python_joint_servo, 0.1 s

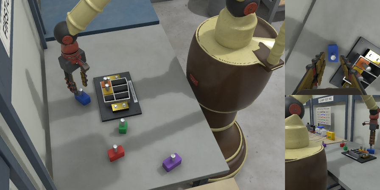R joints 9 36 25 71 0 48 60, 708 -109 917, -1 0 -100, -93 -37 1, 44. Torso joints 263. Camera 847 754 1866, -29 -57 -77, -90 44 0
arm.servo_j([0.159, 0.634, 0.433, 1.240, -0.005, 0.839, 1.039])
arm.gripper.move(0.044)
torso.move(0.263)

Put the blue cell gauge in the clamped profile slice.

arm.servo_j([0.162, 0.644, 0.439, 1.237, 0.001, 0.825, 1.032])
